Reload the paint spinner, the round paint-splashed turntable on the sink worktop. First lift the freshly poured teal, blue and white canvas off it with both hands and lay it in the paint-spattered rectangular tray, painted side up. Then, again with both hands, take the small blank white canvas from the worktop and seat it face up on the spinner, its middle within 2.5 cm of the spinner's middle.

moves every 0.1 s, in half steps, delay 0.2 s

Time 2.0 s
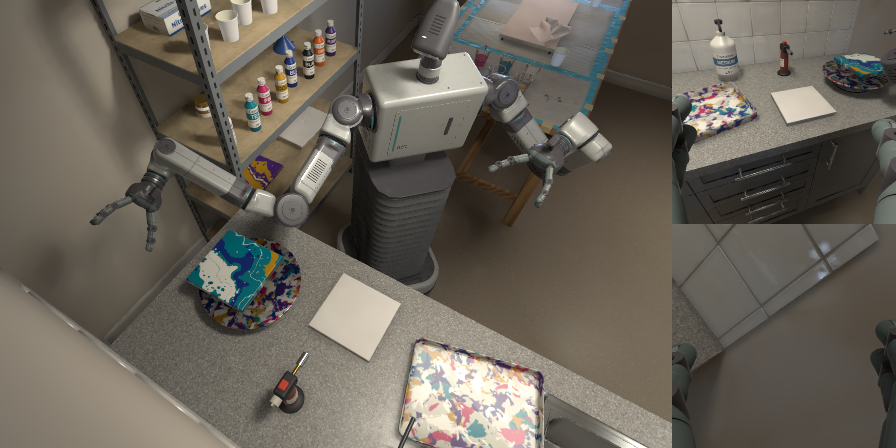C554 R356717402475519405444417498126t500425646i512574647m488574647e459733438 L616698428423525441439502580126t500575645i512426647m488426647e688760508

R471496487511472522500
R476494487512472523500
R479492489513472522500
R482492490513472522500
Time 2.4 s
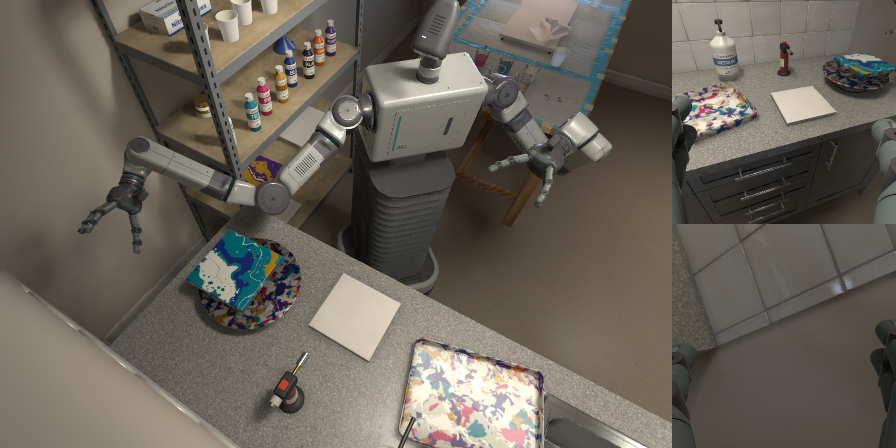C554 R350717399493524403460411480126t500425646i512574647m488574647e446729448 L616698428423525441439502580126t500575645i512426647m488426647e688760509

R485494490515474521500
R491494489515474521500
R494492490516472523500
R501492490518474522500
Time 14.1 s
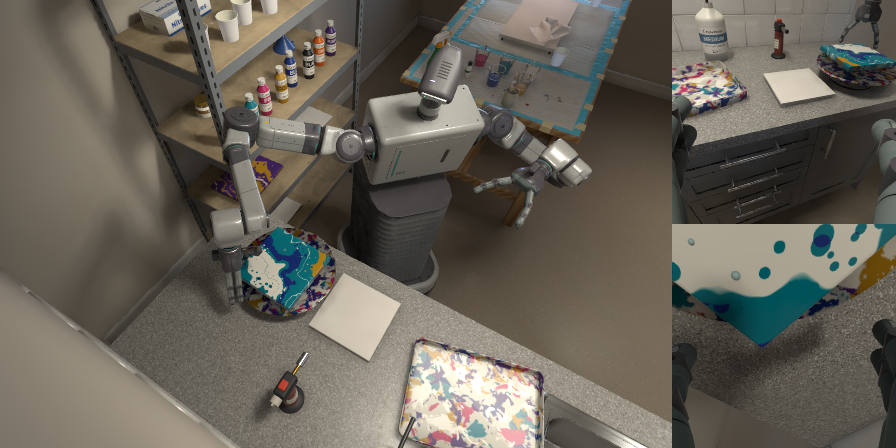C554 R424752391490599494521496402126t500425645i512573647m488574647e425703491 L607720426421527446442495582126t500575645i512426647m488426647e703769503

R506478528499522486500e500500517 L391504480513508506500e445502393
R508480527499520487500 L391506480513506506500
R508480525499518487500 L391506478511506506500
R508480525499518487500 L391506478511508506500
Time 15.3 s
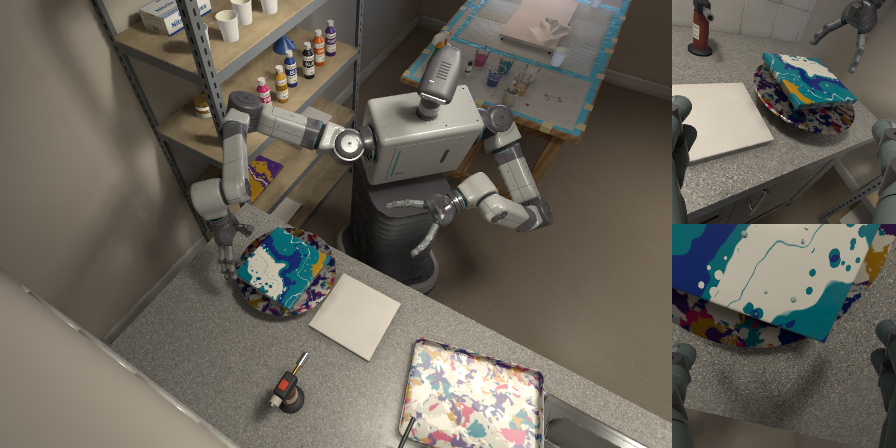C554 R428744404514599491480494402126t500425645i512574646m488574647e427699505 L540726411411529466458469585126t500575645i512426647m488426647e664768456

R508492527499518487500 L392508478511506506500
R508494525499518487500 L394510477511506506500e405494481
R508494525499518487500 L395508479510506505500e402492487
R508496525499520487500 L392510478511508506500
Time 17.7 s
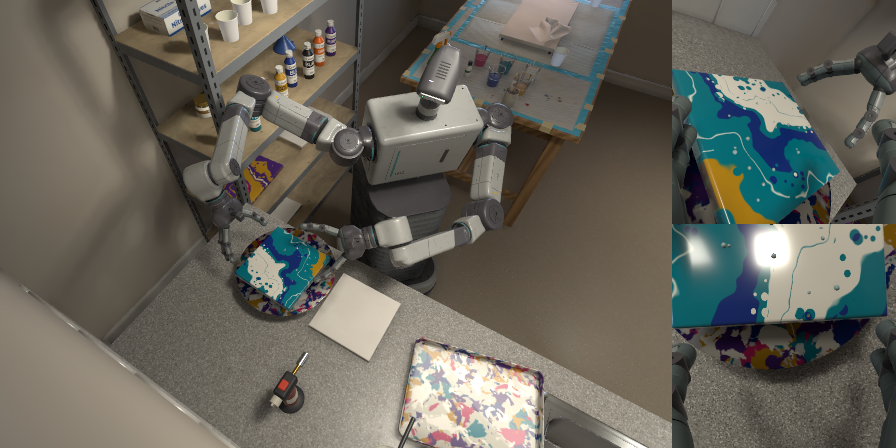C554 R431745417535591479443503418126t500425645i512574646m488574647e432699524 L481734398404525487475445579126t500575645i512426647m488426647e615754445

Re481554490
Re482554488
R503496503e483552485
Re485552484
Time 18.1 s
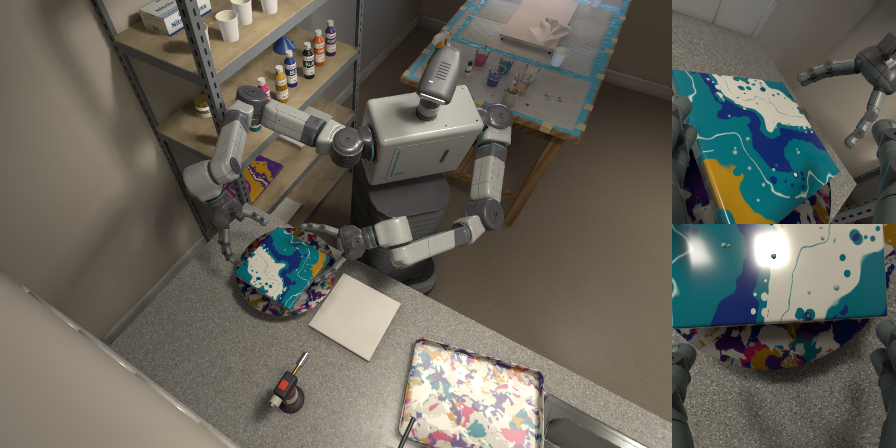C554 R431745417535591478443503418126t500425645i512574646m488574647e428710523 L480734398404525487475445579126t500575645i512426647m488426647e615754445

Re487548484
hold
hold
hold
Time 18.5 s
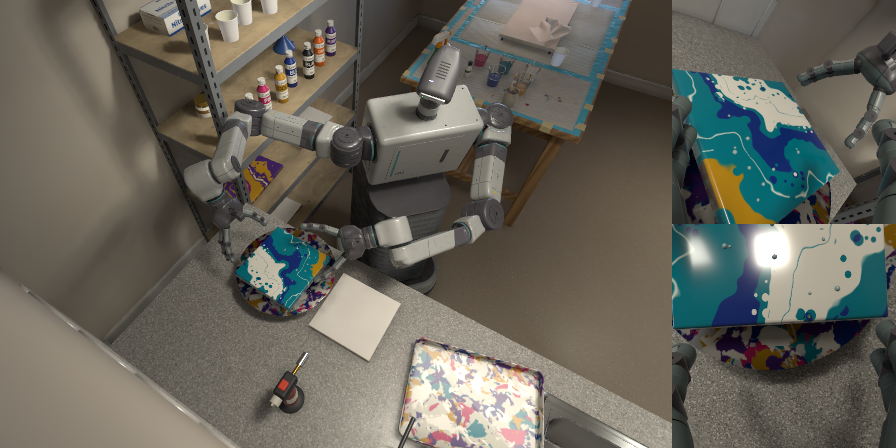C554 R431745417535591478443503418126t500425645i512574646m488574647e426719521 L481734398404525487475445579126t500575645i512426647m488426647e615754445

hold
R506506509500506500500 L500508500500506500500
R508518514500510500500e507506517 L499520498500510500500e486504503
R508532514500508500500e507508517 L498532501501508502500e494506502
R507540506500504500500e504506511 L498540501500504500500
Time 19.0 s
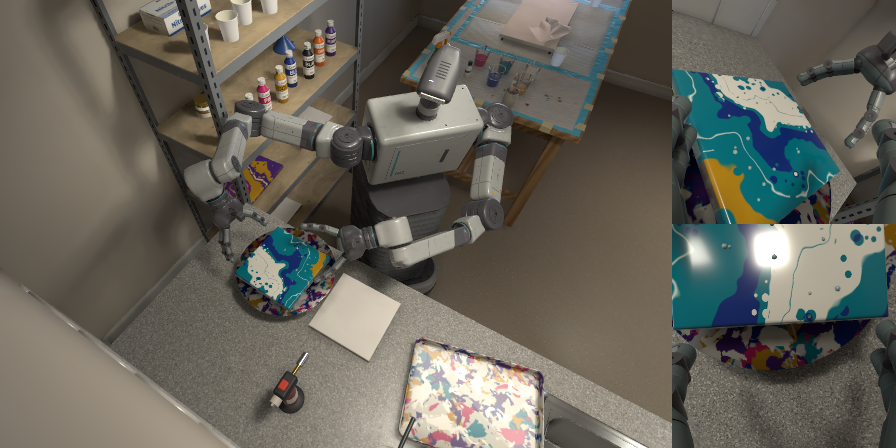C554 R432746418534591478440503420126t500425645i512574646m488574647e427719524 L480735398404525490477444580126t500575645i512426647m488426647e614755446

R508540499e501502504 L496540506
R513532495 L491532510
R518516491 L484514515
R522502491 L481502518
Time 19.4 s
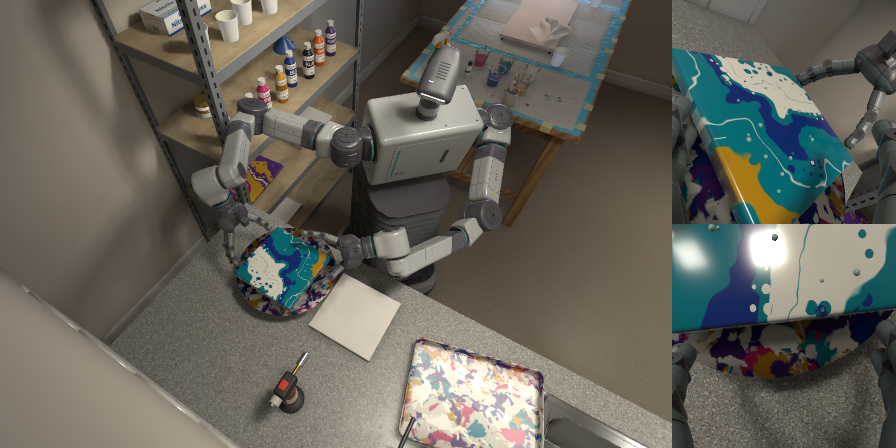C554 R433755418534591477438503421126t500425645i512574646m488574647e428720526 L479744398404525493479444580126t500575645i512426647m488426647e614758447

R523488489 L483490517
R525480486 L481482518m500505502e486480497
R523468487 L481468518m500510504e486468492
R520458490t500499500i500499501 L482456520i500504502m500516508e484466493
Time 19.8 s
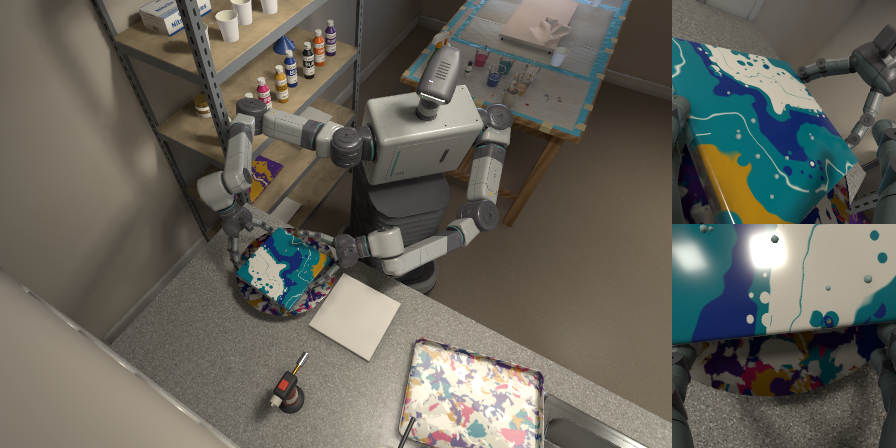C554 R436755416533591477438503422126t500425645i512575646m488574647e427719524 L476744400404526491478445581126t500575645i512424646m488416642e612756446

R519456493i500498501 L485452521i500507503m500522510e480474497
R519462495i500498502 L485458521i500509504m500525511e477484501
R516476496i500497502 L486472520i500512505m500530513e478496504
Li500513505m500533513e479504506
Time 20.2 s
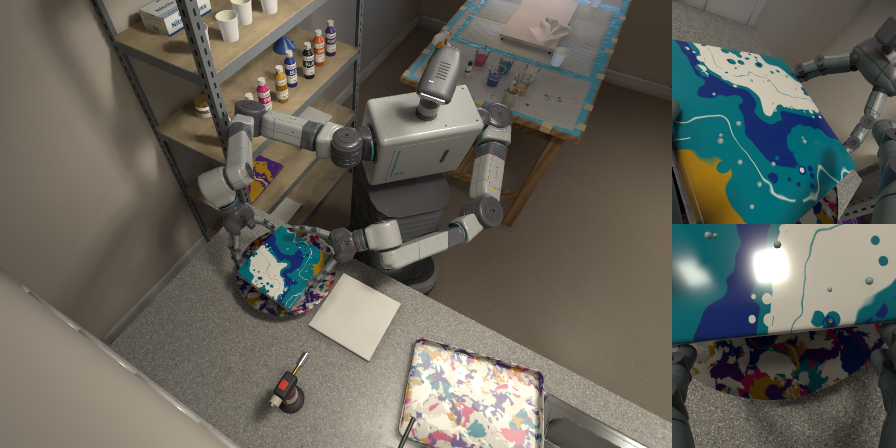C554 R438748414533592477437503422126t500425646i512576646m488574647e426719521 L474737401404527490476446580126t500575645i512419644m488410638e612749444

Ri500496501 Li500513505m500535513
Ri500496501 Li500512504m500536512
Lm500536511
Ri500496501 Lm500536510
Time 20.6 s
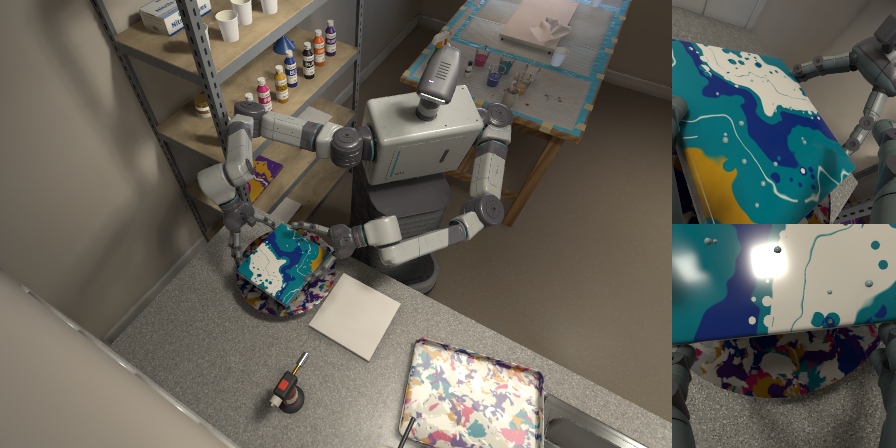C554 R439747414533592477437503422126t500424645i512575647m488574647e426719521 L474736401404527489476446580126t500575645i512426646m488417642e612748444

Lm500535509
Li500503501m500534509
Li500500501
Rt500502501 Li500498500
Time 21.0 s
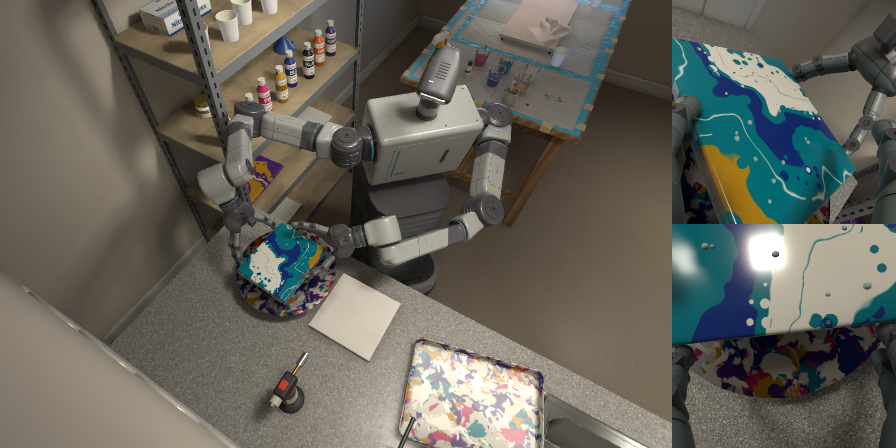C554 R439747414533592477438503422126t500423645i512574646m488574647e426719521 L474736401404527490476446581126t500575646i512433649m488425646e612748444

Li500495498
Rt500503501 Li500494498
Ri500498501 Li500495498m500524505
R511496496 L496494512
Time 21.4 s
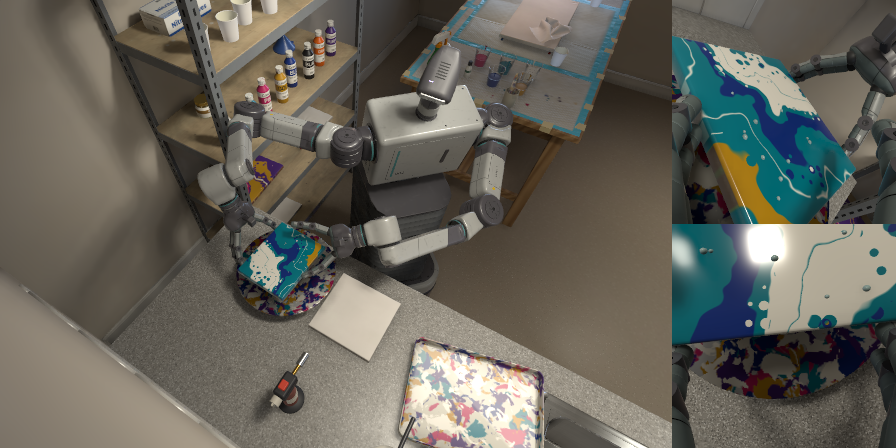C554 R439747414533591477438503422126t500423645i512573647m488574647e426719521 L474736401404527490477446581126t500575646i512431648m488431649e612748444

R521496488498498501500t500503502 L508494503501500504500m500520504
R535496475t500504502 L523496493501494504500m500519504
R556498461500496500500i500499501 L541496480501490504500m500517503
R568500450499494498500 L557498469503488503500m500515503
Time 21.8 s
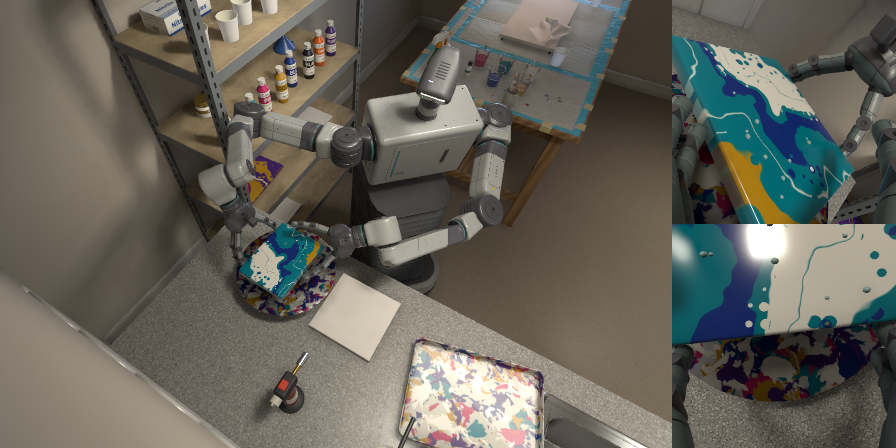C554 R441747413533592478439503421126t500424645i512573647m488574647e425718518 L475736400404526489476446580126t500575646i512427647m488434650e614749443

R580500441499494498500e484504427 L568500460503488503500m500513503
R586500439497494499500t500504501e487506422 L575500456501488504500m500511503
R589502437498496501500i500499500e490504414 L579500454501488502500m500509502
R589502437500496500500e494504408 L579500454501488502500m500508502
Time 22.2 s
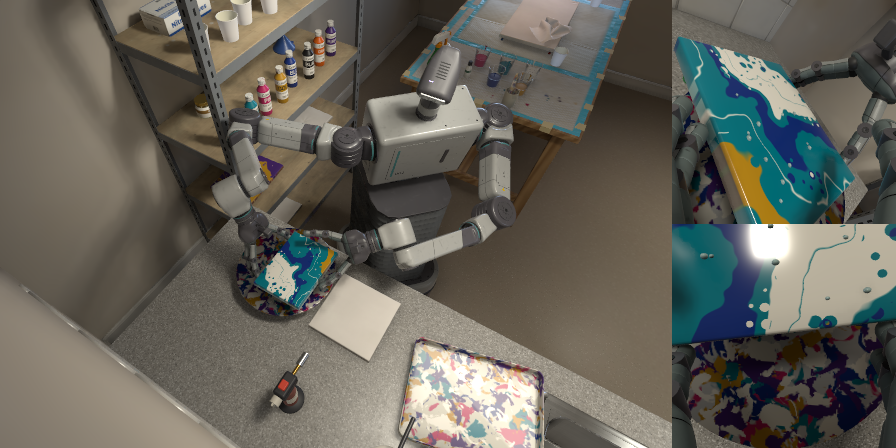C554 R454748402535592479443503418126t500425646i512574647m488574647e423719505 L488736391406526479468445577126t500575646i512426647m488434649e626750442

R589502435499496498500e498510402 L580500452501488502500m500507502
R587502438497496499500i500499500 L579502450501490502500m500507502
R587502438497496499500t500502501 L579500450501490502500m500506502
R586502440498496501500 L580502452503490501500m500506501
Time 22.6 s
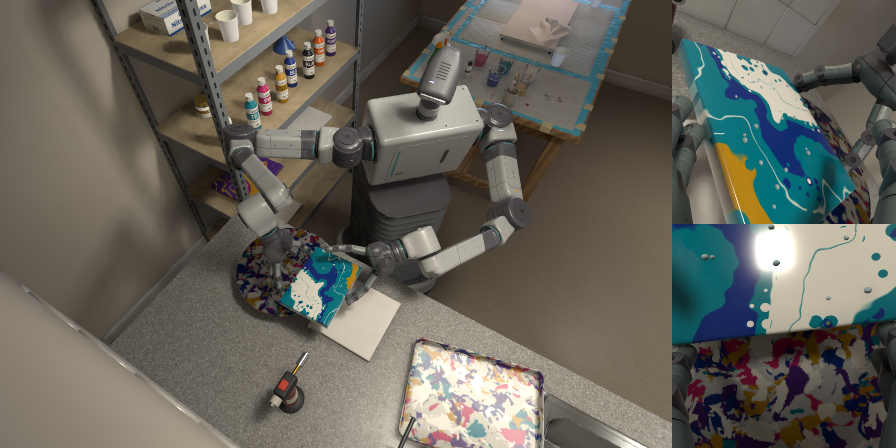C554 R470749390535592481446504416126t500426646i512574647m488574647e422720491 L502737381408525471462445574126t500575646i512426647m488432649e635751442

R587502438498496501500 L581502449501490502500m500505501
R589502437497496499500 L583502448501490502500m500505501
R587502438499496498500t500501500 L582502446501490502500m500505502
R586502441499496498500 L580502447501490502500m500505502
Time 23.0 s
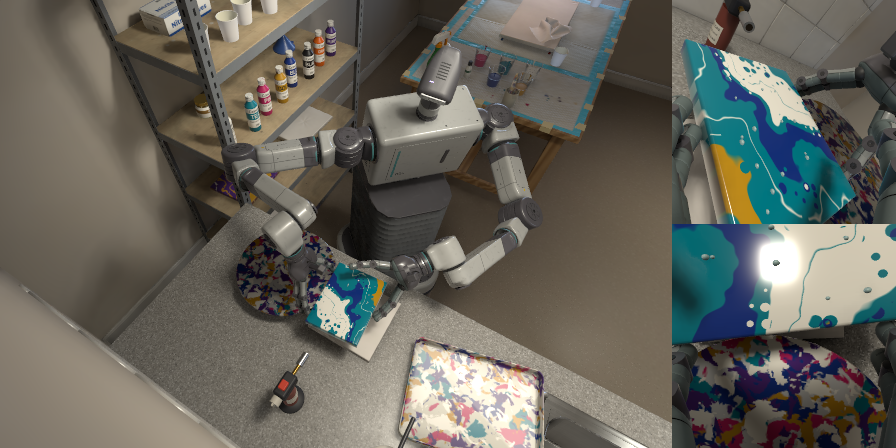C554 R489751376536592482449503414126t500426646i512574647m488574647e426724467 L521739368410525463456445570126t500575645i512426647m488429647e646753444

R586504441 L581504449500488500500m500505502
R588504440498496501500e554516408 L583502448500488500500
R586504441498496501500t500500501i500500501 L584500446501490502500m500506502
R584502441498496501500 L582504446501490502500
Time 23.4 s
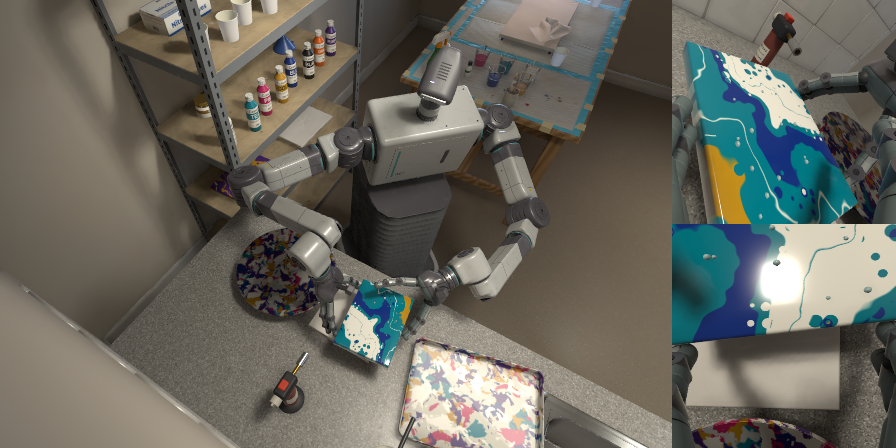C554 R507752363537591483452504413126t500426645i512573647m488574647e436728447 L538741356414525456450445566126t500575645i512426647m488426647e653754446

R586506441497496499500 L582504446501488502500
R584504441497496499500i500500499 L581504449500488500500
R586506441497496499500t500500499i500500499 L582504446498488501500
R584506441498496501500e584500435 L580504447498488501500
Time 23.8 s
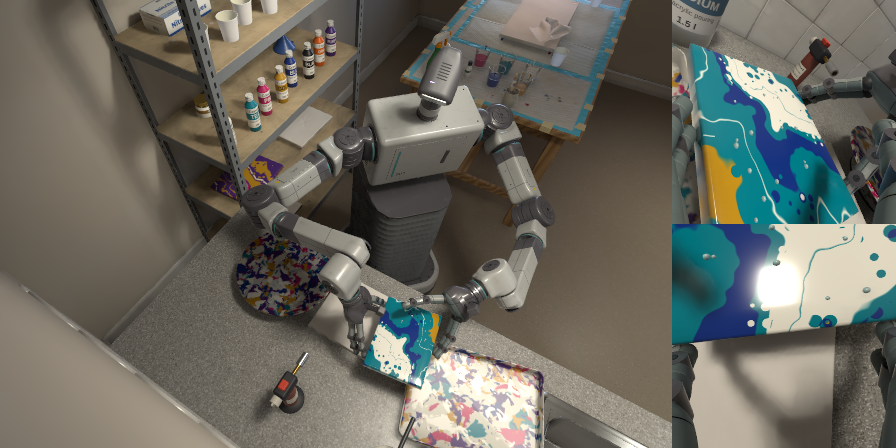C554 R524754350537591484455503411126t500426646i512574648m488574647e449730431 L555743344418525449445444562126t500575645i512426647m488426646e657755447

R584508441500494500500t500500499 L580506447501486502500
R586506439497494499500 L580504447501486502500
R583510442497494499500t500499500 L578508448500486500500
R582508440497494499500i500501500 L577508449500484500500
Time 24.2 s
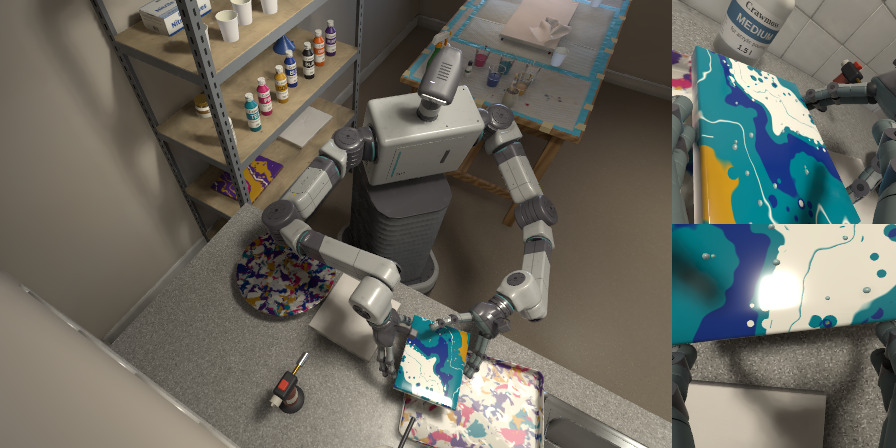C554 R541756337538592486459504409126t500425645i512574647m488574647e467730419 L572745331423525442439444557126t500575645i512426647m488426646e658755447

R573508446498494501500 L568508454499482503500
R564512456498494501500 L558510462499482503500
R538526477 L533524481m500508503
R515538494 L511534496500496500500
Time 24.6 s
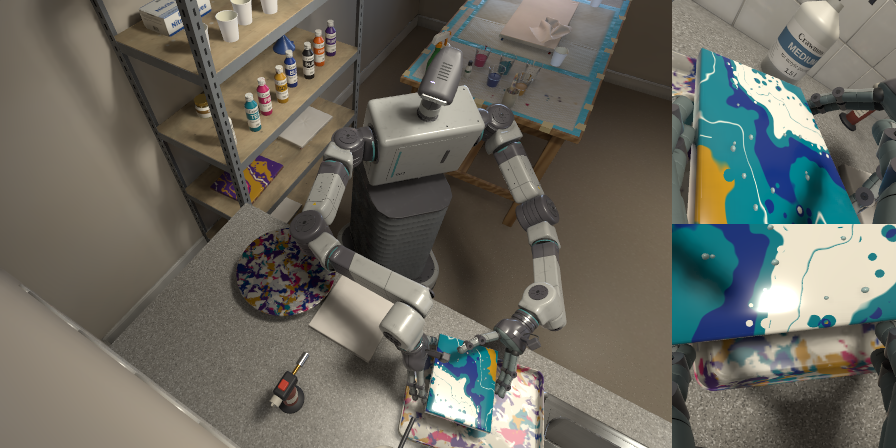C554 R557759324538592488463503407126t500425646i512574647m488574647e487728411 L588748320430525433433444549126t500575645i512426647m488425646e658754447

R499538503e506514498 L497536503
R497530503i500501499 L495528504
R501522502 L498520505m500508503
R503520503 L498516507m500508503
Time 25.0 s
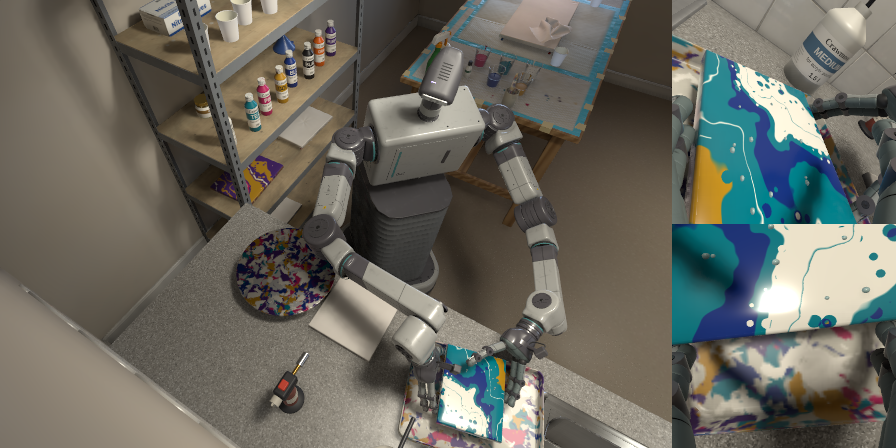C554 R560767322538592488464503407126t500425646i512574647m488574647e488731411 L591756318432525431431445547126t500575645i512426647m488426646e657757448

R501508504 L498506505
L498498505
Ri500502500
R501496504 Lm500509503
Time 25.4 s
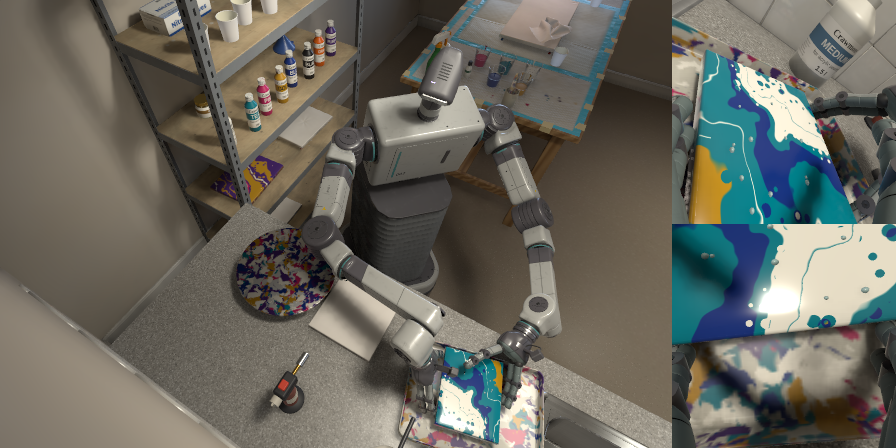C554 R560771322538592488464503407126t500425645i512573646m488574647e488733411 L591760318432525431431445547126t500575645i512426647m488425646e657759448

L500494504
R493496505 L509492501
R486494508i500502499 L521492498
R480494510 L530492495
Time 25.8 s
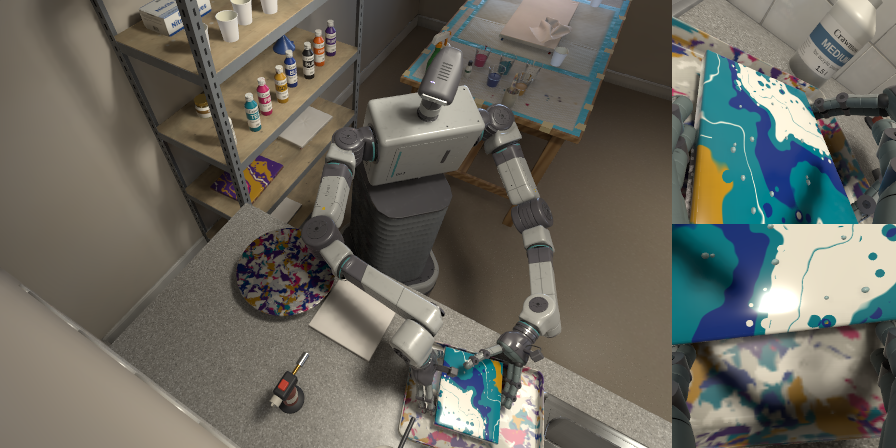C554 R560771322538591488464502407126t500425646i512574647m488574647e487733411 L592760318432525431431445547126t500575645i512426647m488428647e657759448

R478494511i500499500 L533494496m500499500
R478490511 L530488495m500494498
R476482509 L526480496m500493498
R478466509 L515464500m500495498
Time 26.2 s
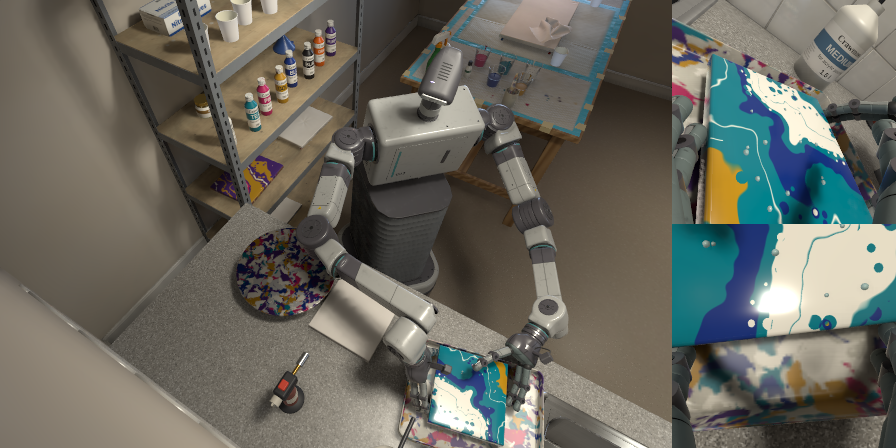C554 R556770323539591487464502407126t500425645i512574646m488574647e483733413 L598759316432525431432444547126t500575645i512426647m488431649e657758448

R478452511 L506454504
R485446510504504499500 L494448513499500496500
R487450510507510497500 L483454524499500492500
R481460512513520495500e501480497 L467468543497502486500
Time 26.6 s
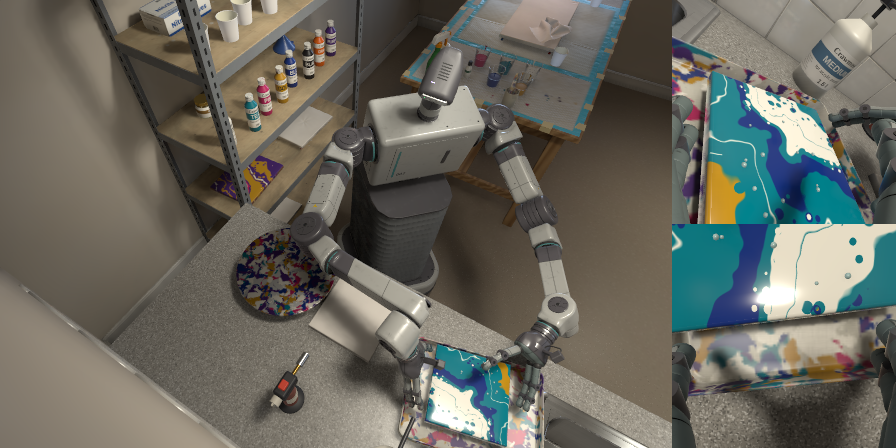C554 R551762325539591488463503407126t500425645i512574647m488574647e480731413 L599751316432525431431445547126t500575646i512426647m488427647e659754447

R472472517517526495500 L451484560496502480500
R463480521519528495500 L437496576496502478500
R462482523519528493500 L430500583496502480500
R459486522517526493500 L430506585497504482500
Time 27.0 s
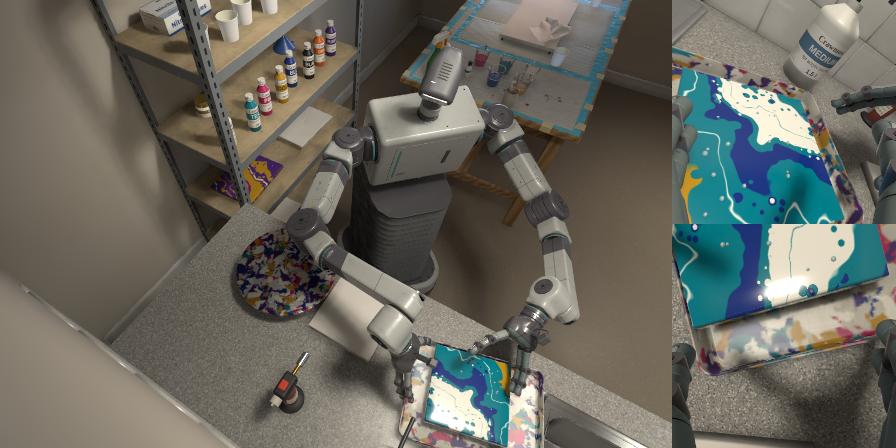C554 R546756327540591492448515416126t500425645i512574647m488574647e476728415 L589747327436532431425455549126t500575645i512426647m488426647e668750450

R461488522516522496500 L431506583497504482500
R461490522516522496500 L431508583498502484500
R462490523516522496500 L430510583498502484500
R462492523514520497500 L430512583498502484500
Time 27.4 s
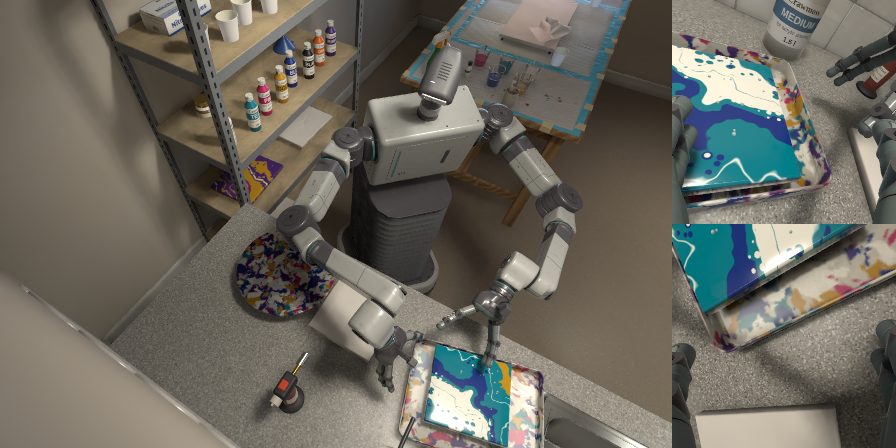C554 R537754331543590495435527429126t500425645i512574647m488574647e469728418 L575750344439538431421467551126t500575645i512426647m488426647e674744451

R462494523513520495500 L428514584498502484500
R461496522513522495500 L430516583499502486500
R461496522513522495500 L433516582499502486500
R464498523516520496500 L433518582498502484500
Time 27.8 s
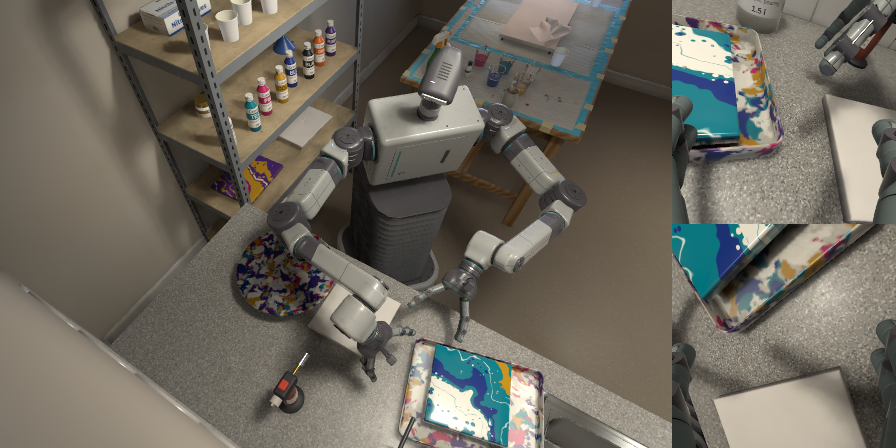C554 R529753336545589497426536443126t500425645i512574647m488574647e462729422 L560753361443544431418477553126t500575645i512426647m488426647e673741450

R464500523516520496500e478498515 L431518581498502484500
R463502521516522496500e475498518 L433522580498502484500
R461502522515524494500 L434524579497502482500
R464508523517524493500 L434526579496502480500
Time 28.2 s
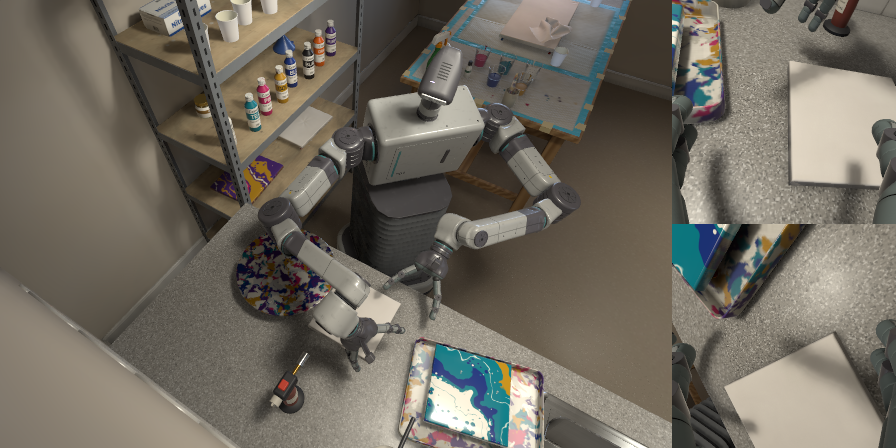C554 R522754339548588499420543457126t500425645i512574647m488574647e457729425 L547757375447548431417486554126t500575645i512426647m488426647e668740447

R465508520517526495500 L437526574496502480500
R472512517516524496500 L447526563495502483500
R478512515514522497500 L458524551496502484500
R487510511511516496500 L473518534497500488500
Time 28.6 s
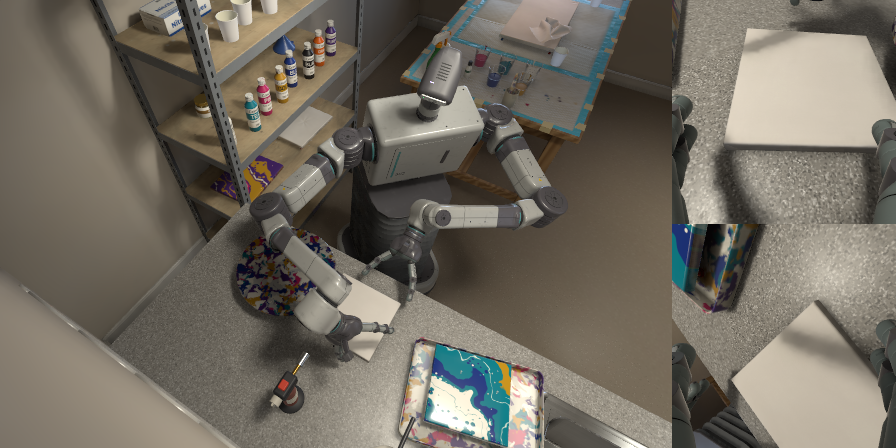C554 R513756344551586500416550480126t500425645i512574647m488574647e449730431 L532765392453554430417501556126t500575645i512426647m488426647e653739442

R492506507507512497500 L483512524499500492500
L494504513
R500498504
hold
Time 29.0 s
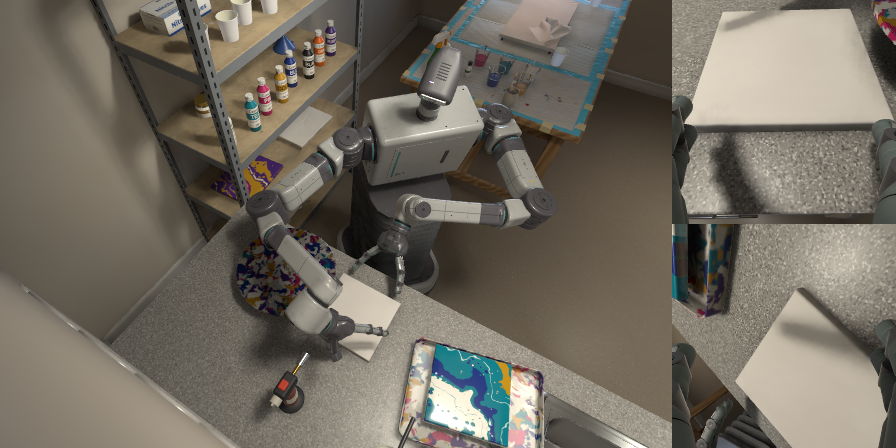C554 R511759345553585501416553491126t500425645i512574647m488574647e447731433 L528768397457556429417507556126t500575645i512426647m488426647e647738440

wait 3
L501498502
L501498502499500498500
hold
hold
R501510504 L500512500
